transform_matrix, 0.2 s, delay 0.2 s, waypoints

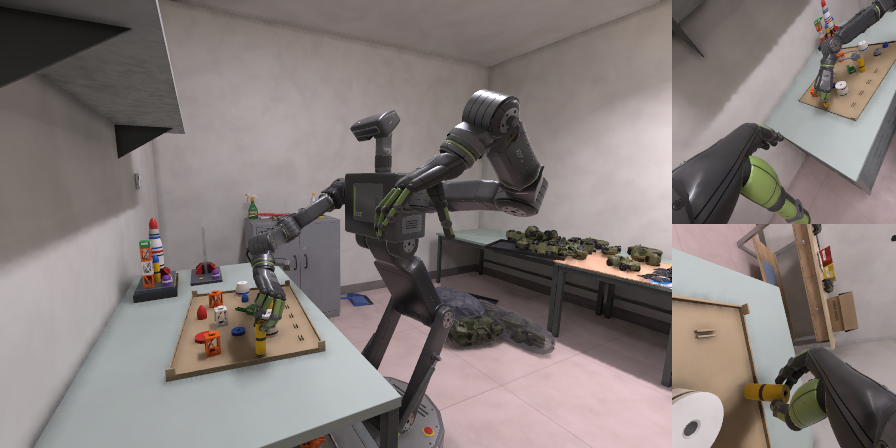R 582 137 89, 49 11 -87, -22 98 0, 19, tips 16 28 124, 24 63 125, 5 62 125, -10 41 57, -22 40 52. L 442 501 364, 1 -1 -100, -76 65 -1, 96, tips 15 12 123, 21 -106 124, 4 -106 125, -13 -107 122, -28 -104 102. Base. Camera 867 841 459, -59 -79 -15, -80 60 0
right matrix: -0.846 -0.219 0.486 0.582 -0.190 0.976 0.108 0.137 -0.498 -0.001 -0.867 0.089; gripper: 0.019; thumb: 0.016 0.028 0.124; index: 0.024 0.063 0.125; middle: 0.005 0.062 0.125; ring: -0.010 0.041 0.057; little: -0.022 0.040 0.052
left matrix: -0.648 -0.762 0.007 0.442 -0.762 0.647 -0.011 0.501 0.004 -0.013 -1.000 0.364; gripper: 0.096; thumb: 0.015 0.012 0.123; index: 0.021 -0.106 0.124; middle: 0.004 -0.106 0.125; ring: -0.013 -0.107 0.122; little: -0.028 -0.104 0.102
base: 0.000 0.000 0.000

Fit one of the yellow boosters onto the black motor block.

right matrix: -0.859 -0.129 0.496 0.591 -0.109 0.992 0.069 0.078 -0.501 0.005 -0.866 0.125; gripper: 0.005; thumb: 0.017 0.046 0.119; index: 0.022 0.055 0.123; middle: 0.005 0.052 0.121; ring: -0.011 0.042 0.056; little: -0.021 0.040 0.052
left matrix: -0.638 -0.770 0.007 0.442 -0.770 0.638 -0.007 0.500 0.001 -0.010 -1.000 0.365
base: -0.001 0.000 -0.001
